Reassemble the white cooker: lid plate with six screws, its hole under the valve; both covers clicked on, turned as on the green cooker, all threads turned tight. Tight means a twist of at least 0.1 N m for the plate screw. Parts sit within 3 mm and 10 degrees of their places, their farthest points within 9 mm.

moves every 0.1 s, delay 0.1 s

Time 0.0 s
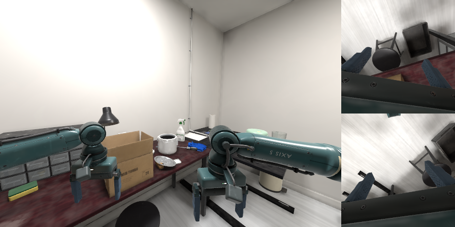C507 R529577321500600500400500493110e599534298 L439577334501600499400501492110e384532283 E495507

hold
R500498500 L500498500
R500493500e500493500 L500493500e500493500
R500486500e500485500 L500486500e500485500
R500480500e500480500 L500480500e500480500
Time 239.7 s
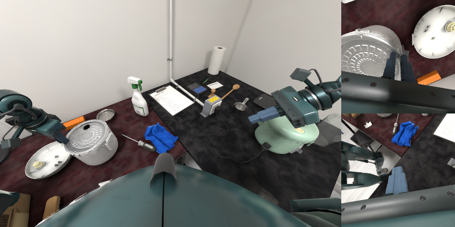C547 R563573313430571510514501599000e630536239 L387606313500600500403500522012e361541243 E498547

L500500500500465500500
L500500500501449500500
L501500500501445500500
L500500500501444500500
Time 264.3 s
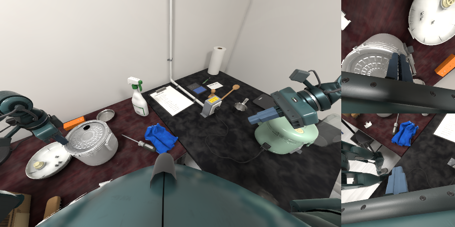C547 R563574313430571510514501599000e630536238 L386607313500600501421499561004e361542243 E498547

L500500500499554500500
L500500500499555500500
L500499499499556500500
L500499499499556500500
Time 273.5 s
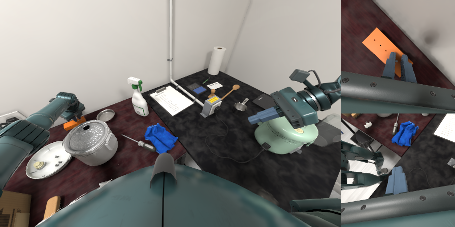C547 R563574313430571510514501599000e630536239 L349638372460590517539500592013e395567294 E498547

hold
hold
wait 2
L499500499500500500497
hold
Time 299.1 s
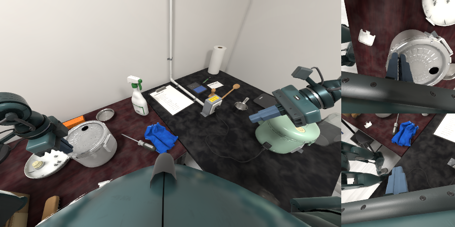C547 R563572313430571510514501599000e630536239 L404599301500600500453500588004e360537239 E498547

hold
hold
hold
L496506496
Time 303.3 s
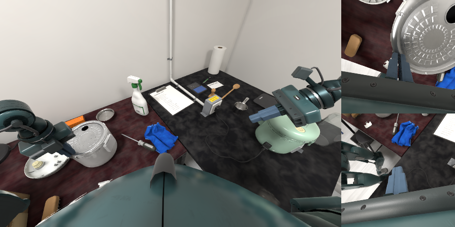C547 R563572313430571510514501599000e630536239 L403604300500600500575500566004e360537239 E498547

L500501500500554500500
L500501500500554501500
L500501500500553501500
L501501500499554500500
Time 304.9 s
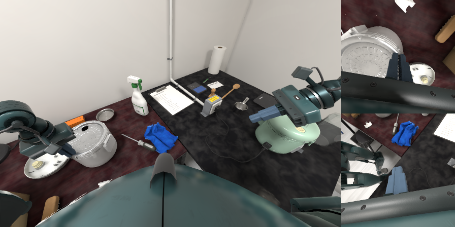C547 R563572313430571510514501599000e630536238 L403605299500600500419500441004e360536238 E498547

L499500499499554500500
L499500499499554500500
L499500499499551501500
L499499499500532501500
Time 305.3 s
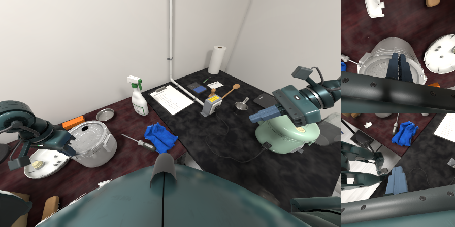C547 R563572313430571510514501599000e630536239 L403605299500600500402500518004e360536238 E498547

L499498499
hold
hold
L500500500500500500500
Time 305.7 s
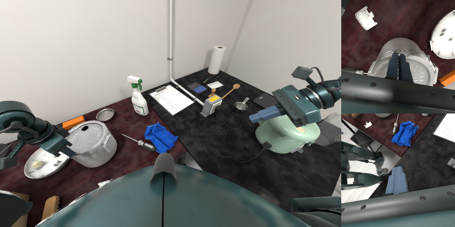C547 R563572313430571510514501599000e630536238 L403605299500600501410500544004e360536238 E498547

hold
hold
hold
L501500500500500500510
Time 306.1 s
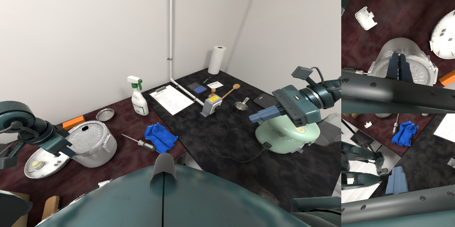C547 R563572313430571510514501599000e630536239 L403605299500600501410500544004e360536238 E498547

L501500500500500500508
hold
hold
L499499500500491500500
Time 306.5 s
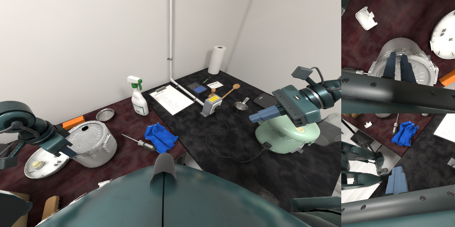C547 R563572313430571510514501599000e630536239 L403605299500600501410500544012e360536238 E498547

L499499500500470500500
L500499500500453500500
L500499500500446499500
L500499500501445499500
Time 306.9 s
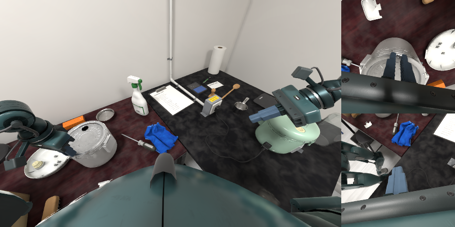C547 R563572313430571510514501599000e630536239 L403604299500600500400500506012e360536239 E498547

L500500500501444500500
L500500500500444500500
L500500500500444500500
L500500500501444500500
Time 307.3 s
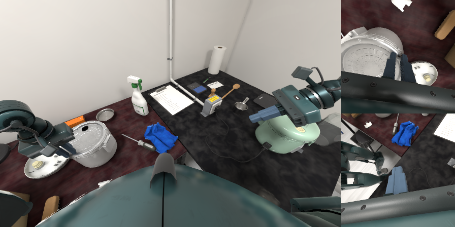C547 R563572313430571510514501599000e630536239 L403604299500600500428500431012e360536238 E498547

L500500500501445500500
L500500500501444499500
L500500500501445499500
L500500500500445500500
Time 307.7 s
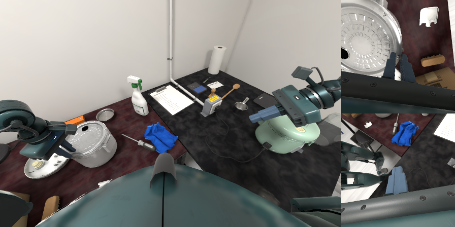C547 R563572313430571510514501599000e630536239 L403604299500600500504500400012e360536238 E498547

L500500500500445500500
L500500500501444500500
L500499499501444500500
L500499500501444500500
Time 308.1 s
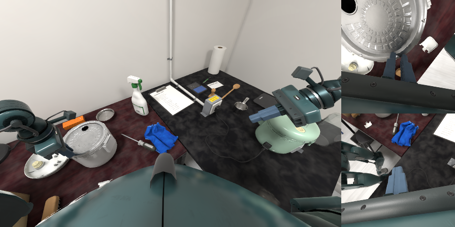C547 R563572313430571510514501599000e630536239 L403604299500600500576500435012e360536238 E498547

L500500500501445500500
L500501500501444499500
L500500500500444499500
L500500500500444500500
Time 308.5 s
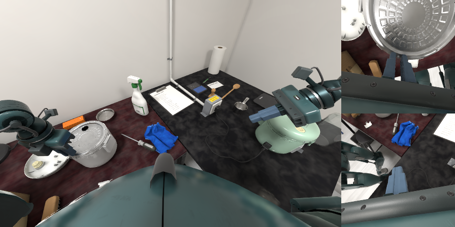C547 R563572313430571510514501599000e630536239 L403604299500600501599500513012e360535238 E498547

L501500500501445500500
L501500500501445500500
L500499500500445500500
L499500500500444499500
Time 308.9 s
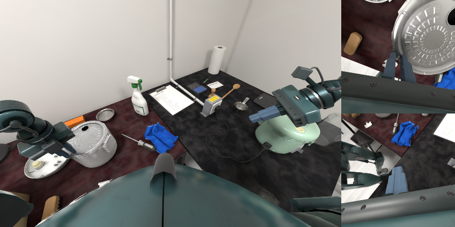C547 R563572313430571510514501599000e630536239 L403604299500600500557500582012e360536238 E498547

L499500500501444499500
L500500500501444500500
L501500500500444500500
L500500500500453500500
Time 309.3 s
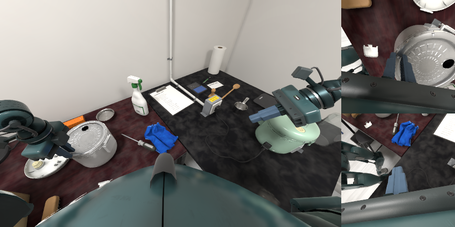C547 R563572313430571510514501599000e630536239 L402604299500600500477500597012e360535238 E498547

L500500500500474500500
hold
hold
hold
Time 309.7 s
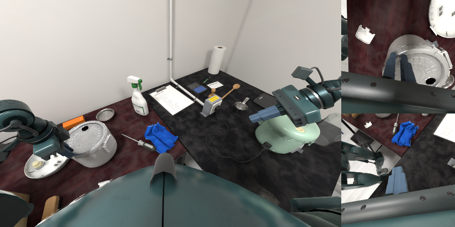C547 R563572313430571510514501599000e630536239 L403604299500600500438500578012e360536238 E498547

L500501500500499500500
L500502501
L500503501500499500500
L500503500
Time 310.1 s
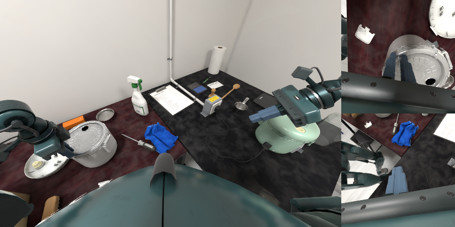C547 R563572313430571510514501599000e630536239 L403604299500600500437500578012e360536239 E498547

L500502500
L500502500
hold
L500500500
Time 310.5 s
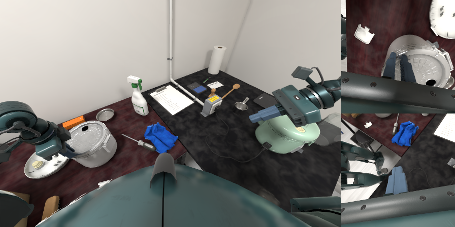C547 R563572313430571510514501599000e630536239 L403605299500600500437500578012e360537239 E498547

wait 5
L500500500500500500488
hold
L499500500
hold
L499500499500501500500
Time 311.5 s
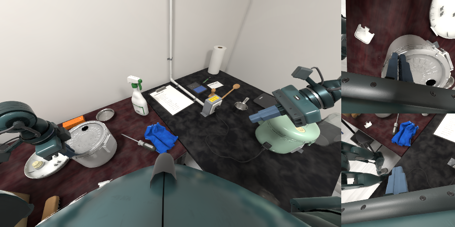C547 R563572313430571510514501599000e630536239 L403605299500600500437500578004e360537239 E498547

L499500499500517500500
L499500500500539500500
L499500500500552500500
L499500500500555501500
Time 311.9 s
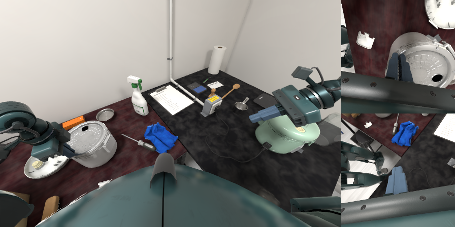C547 R563572313430571510514501599000e630536239 L403605299500600500461500592004e360536238 E498547

L500500500500556501500
L500500500499556501500
L500500500499556501500
L500500500499556500500
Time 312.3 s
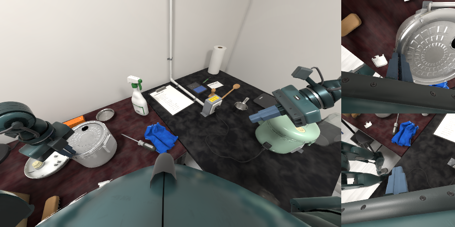C547 R563572313430571510514501599000e630536239 L402605299500600500542500591004e360536238 E498547

L500500500500556500500
L500500500500556500500
L500500499500556501500
L500499499500557501500
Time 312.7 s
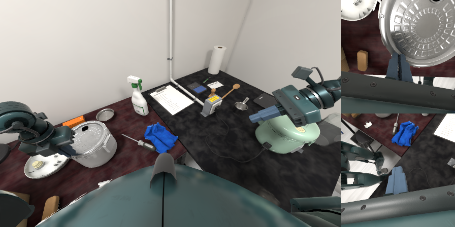C547 R563572313430571510514501599000e630536239 L403605299501600500595499531004e360536238 E498547

L499499499499556501500
L499500499499556501500
L500500500499557501500
L500500500500557501500
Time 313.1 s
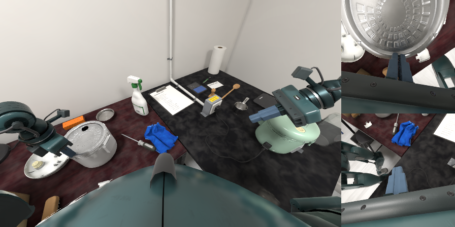C547 R563572313430571510514501599000e630536239 L402605299500600500586500450004e360536238 E498547

L500500500500556500500
L500500500499556501500
L499499500499556501500
L499500500500556501500
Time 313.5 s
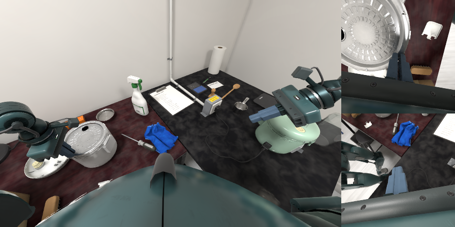C547 R563572313430571510514501599000e630536239 L403605299500600500520500402004e360536238 E498547

L499500500500557501500
L500500500500556501500
L500500500500556501500
L500500500500557501500
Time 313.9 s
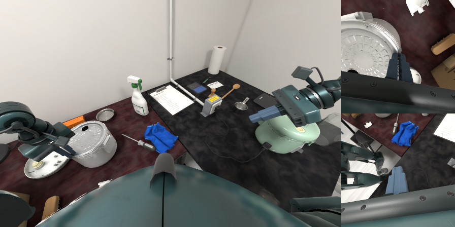C547 R563572313430571510514501599000e630536239 L402605299501600500441501419004e360535238 E498547

L500500500499556501500
L500500501499556501500
L501500501500556501500
L501500501500556500510
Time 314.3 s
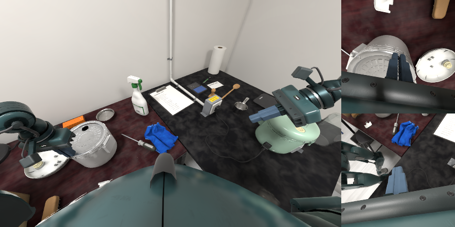C547 R563572313430571510514501599000e630536239 L402605299500600500401500490004e360536238 E498547

L501500500500541500508
L500500500500517500500
hold
hold
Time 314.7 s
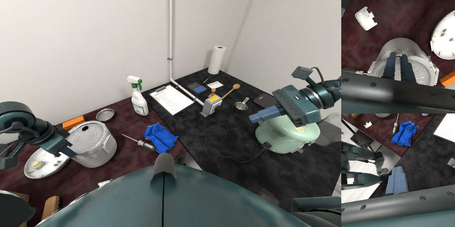C547 R563572313430571510514501599000e630536239 L402605299501600500411500545012e360536238 E498547

L500500500500483500500
L500500500500461500500
L500500500500448500500
L500500500501445500500
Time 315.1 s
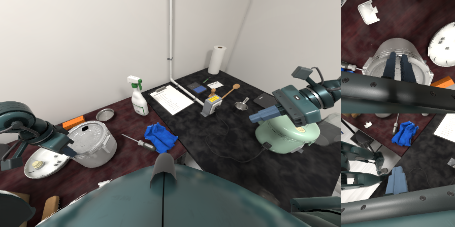C547 R563572313430571510514501599000e630536239 L402605299500600500402500519012e360536238 E498547

L500500500501444500500
L500500499500444500500
L500500500500444499500
L500500500501445499500
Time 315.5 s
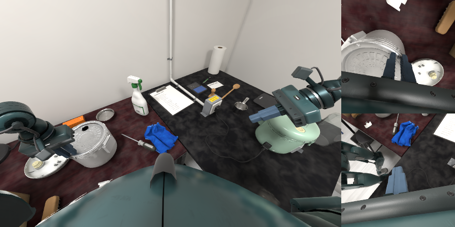C547 R563572313430571510514501599000e630536239 L402605299500600500420500440012e360536239 E498547

L500500500501444500500
L500500500500444500500
L500500500500445499500
L500500500501444500500
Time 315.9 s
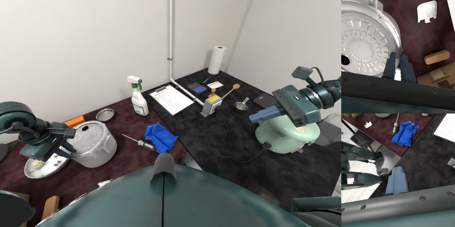C547 R563572313430571510514501599000e630536239 L402605299500600500491500400012e360536239 E498547

L500500500501444500500
L500500500501445499500
L500500500500445499500
L500500500500444500500
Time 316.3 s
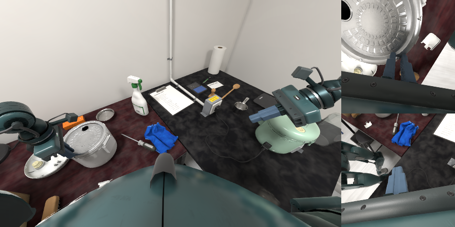C547 R563572313430571510514501599000e630536239 L402605299500600501568500426012e360535238 E498547

L500500501500444500500
L500500500501444500500
L500500500501444500500
L500500499500444500500
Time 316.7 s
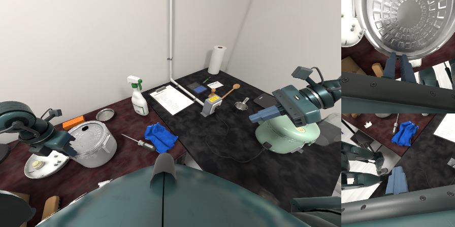C547 R563572313430571510514501599000e630536239 L402605299500600500600500501012e360536238 E498547

L500500500500444499500
L500500500501445500500
L500500500501445500500
L500500500500443500500
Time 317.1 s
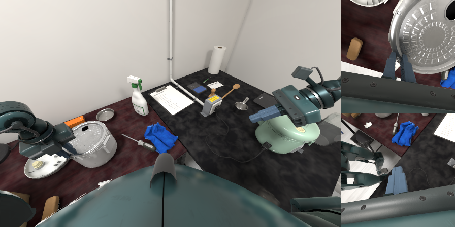C547 R563572313430571510514501599000e630536239 L402605299500600500566500575012e360536238 E498547

L500500500500444499500
L500500500501445499500
L500500500501445500500
L500500500500445500500
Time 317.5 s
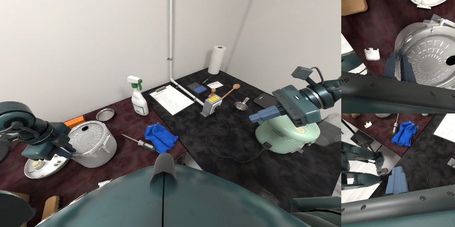C547 R563572313430571510514501599000e630536239 L402605299500600500488500599012e360535238 E498547

L500500500500461500500
L500500500500483500500
hold
hold
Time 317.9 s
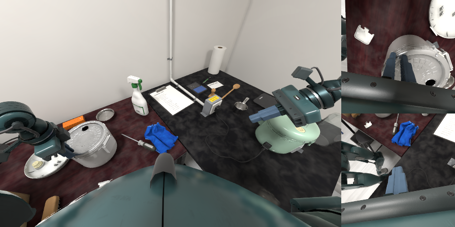C547 R563572313430571510514501599000e630536239 L402605299500600500437500578012e360536238 E498547

L500500500500500500488
hold
hold
hold
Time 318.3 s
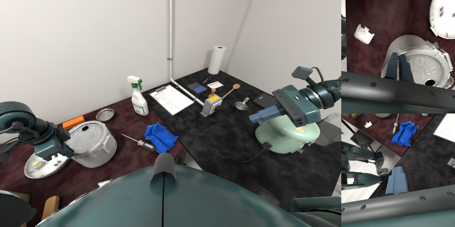C547 R563572313430571510514501599000e630536239 L402605299500600500437500577005e360536238 E498547

L500500500500507500500
L500500500500528500500
L500500500500547500500
L499500500499555500500
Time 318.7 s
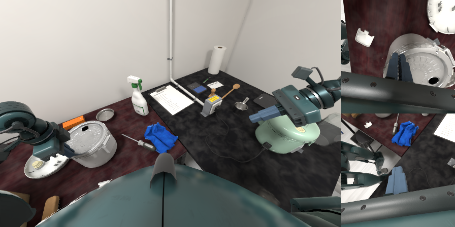C547 R563572313430571510514501599000e630536239 L402605299500600500452500588004e360536238 E498547

L499499500499556500500
L499499500500556501500
L500499500500556501500
L500500501500556501500
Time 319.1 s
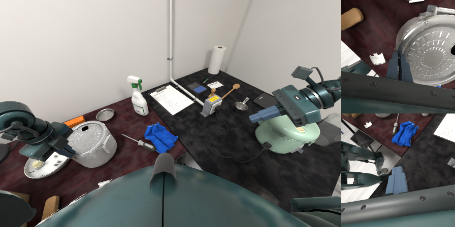C547 R563572313430571510514501599000e630536239 L402605299500600500532500595004e360535238 E498547

L500500501500557500500
L500499501500556500500
L500499501500556500500
L500500501500556500500
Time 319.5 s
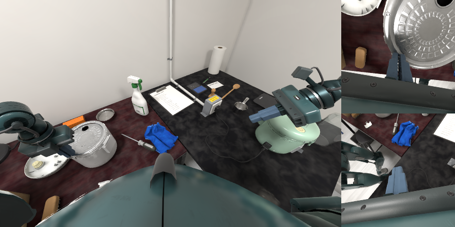C547 R563572313430571510514501599000e630536239 L402605299500600500592500540004e360535238 E498547

L501500500500556501500
L501500500500556501500
L501500501499556500500
L501499501499555500500
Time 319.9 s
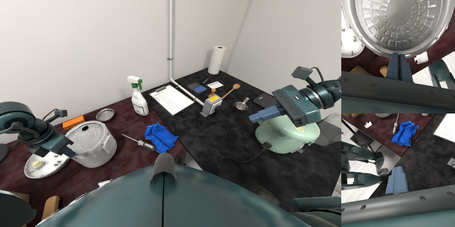C547 R563572313430571510514501599000e630536239 L402605299500600500591500458004e360535238 E498547

L501500500500556500500
L501500500500557500500
L501500500500557500500
L501499501500557500500
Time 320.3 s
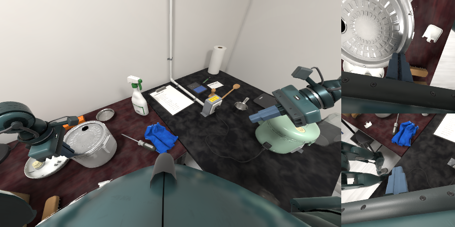C547 R563572313430571510514501599000e630536239 L402605299500600500531500405004e360535238 E498547

L501499501500557501500
L501500500500557501500
L500500500500557501500
L500500500499556500500
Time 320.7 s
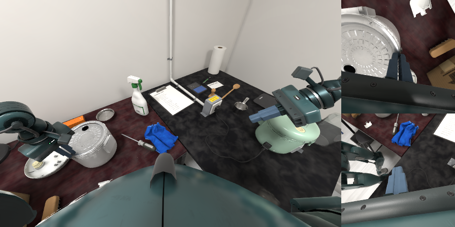C547 R563572313430571510514501599000e630536239 L402605299500600500449500414004e360535238 E498547

L501499500499556500500
L501499500500556501500
L501499500500557501500
L501499500500556500500
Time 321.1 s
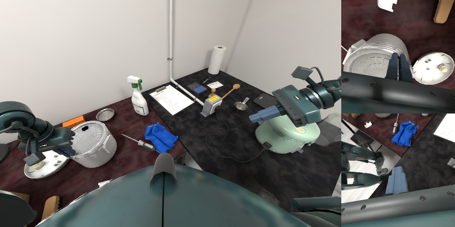C547 R563572313430571510514501599000e630536239 L402605299500600500402500480004e360535238 E498547

L500499500500549500510
L500500500500528500508
hold
hold
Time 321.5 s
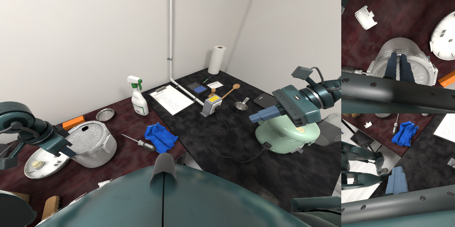C547 R563572313430571510514501599000e630536239 L402605299500600501410500544012e360535238 E498547

L500500500500493500500
L500500500500473500500
L500500500500453500500
L500500500500445500500
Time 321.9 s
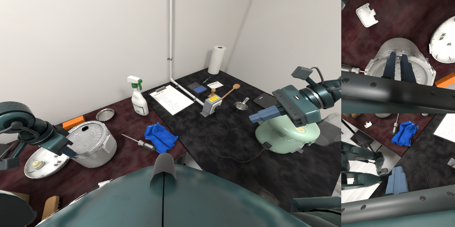C547 R563572313430571510514501599000e630536239 L402605299500600500404500529012e360535238 E498547

L500500500500444500500
L500500500501444500500
L500500500501445500500
L500500500500445499500
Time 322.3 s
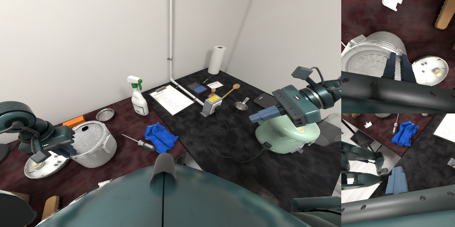C547 R563572313430571510514501599000e630536239 L402605299500600500414500448012e360535239 E498547

L500500500500444499500
L500500500501443500500
L500500500501445500500
L500500500501444500500
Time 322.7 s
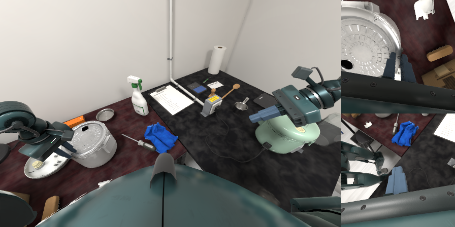C547 R563572313430571510514501599000e630536239 L402605299500600500481500402012e360535239 E498547

L500500500500444499500
L500500500500445499500
L500500500501445500500
L500500500501444500500
